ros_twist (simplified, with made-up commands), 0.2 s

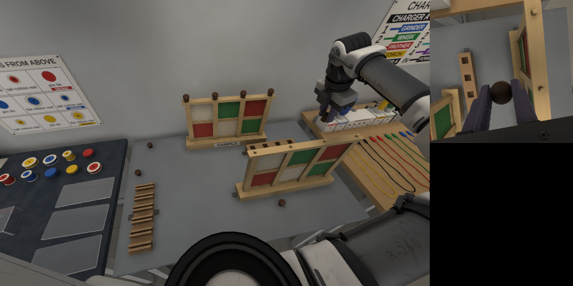R 793 -238 1073, 13 -22 -97, -86 -51 0, 26. Base. Head 14 48. Camera 247 19 1452, 65 16 -74, 24 -97 0

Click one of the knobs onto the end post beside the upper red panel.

twist: {linear: {x: -0.019, y: -0.244, z: -0.013}, angular: {x: 0.00, y: 0.00, z: -0.17}}
gripper: {position: 0.000}
cmd_vel: {linear: {x: 0.000, y: 0.000}, angular: {z: 0.00}}
head: {pan: 0.00, tilt: 0.00}
